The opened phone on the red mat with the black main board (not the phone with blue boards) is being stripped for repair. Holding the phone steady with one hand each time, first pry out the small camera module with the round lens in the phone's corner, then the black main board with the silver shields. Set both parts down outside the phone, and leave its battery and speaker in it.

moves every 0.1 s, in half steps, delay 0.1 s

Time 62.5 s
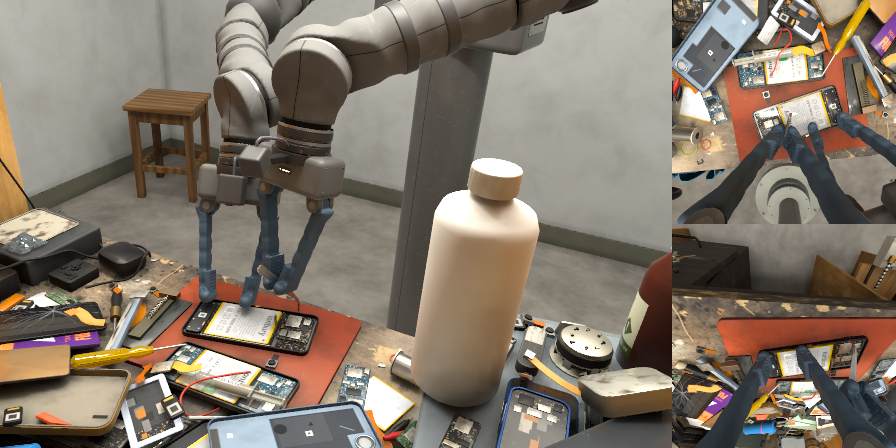C528 R471609398493591458599500483036e466536507 L488598390488597480422503563001e569506430

hold
L498504498
L500504498
L500504498
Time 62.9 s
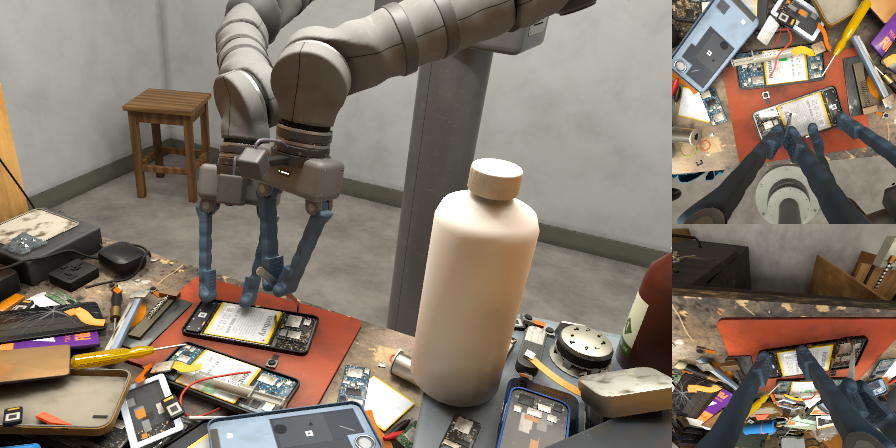C528 R471609398493591458599500483036e466536507 L488598390488597480422503563001e569506430

L500504500
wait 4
L500504502
L502504504
L501504506
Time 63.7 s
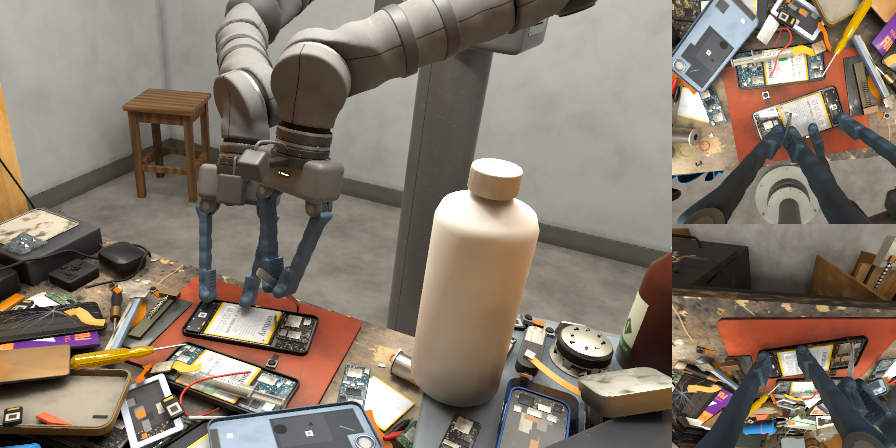C528 R471609398493590458599500483036e466536507 L488599390488597480422503563001e569506430

L503504508
L503504508
hold
L501504506
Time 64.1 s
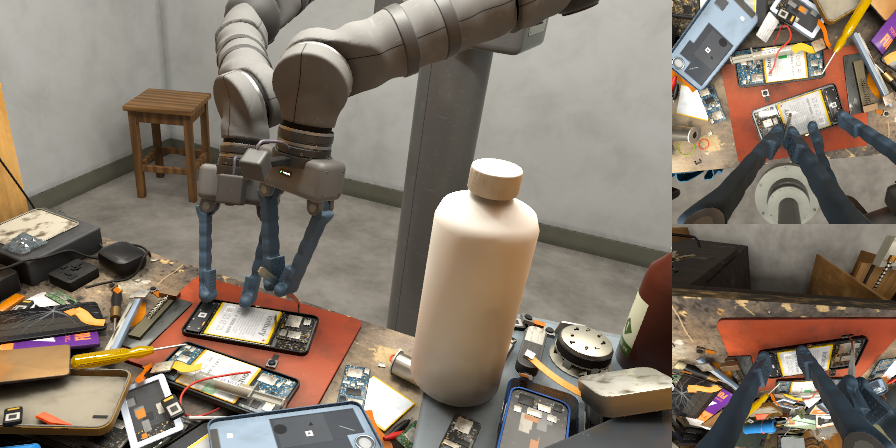C528 R471609398493590458599500483036e465536507 L488599391488597481422503563001e570506430

hold
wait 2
L500504504
L501502508
L501502510
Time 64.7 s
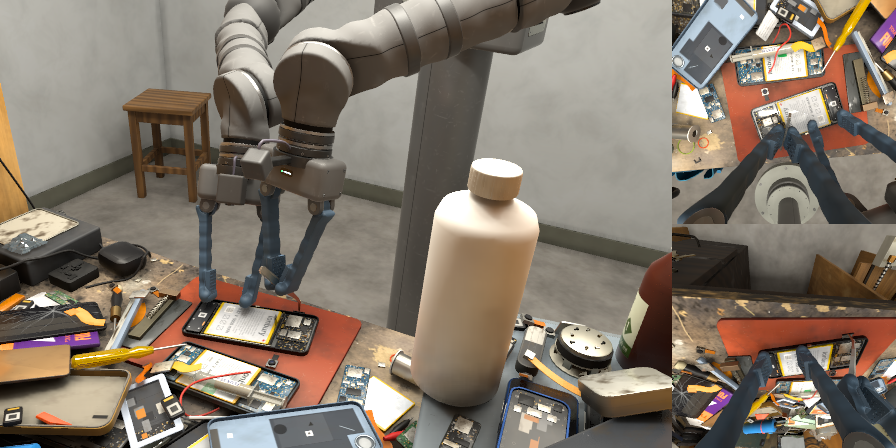C528 R471609398493590457599500483036e465536507 L488599391488597481422502562001e570506429

L501502512
L501502512e500488500
L501502512
L500500514
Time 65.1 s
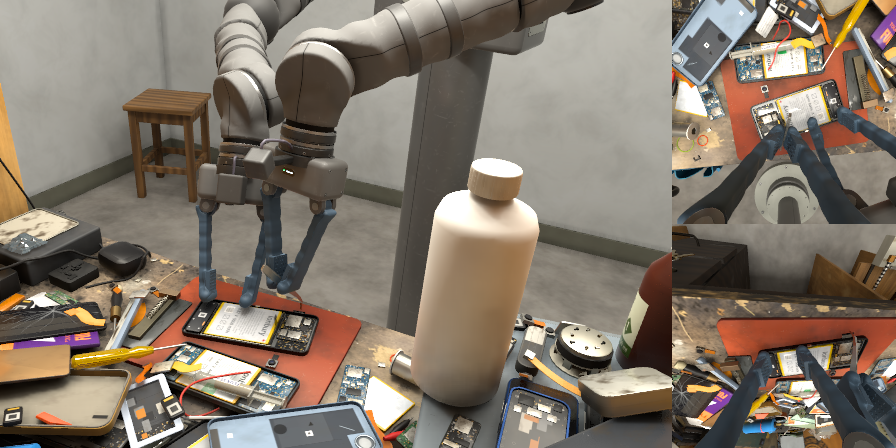C528 R471609398493590457599499484036e465536508 L489599393488597481422502563001e571505429

L498500514
hold
hold
L498500504
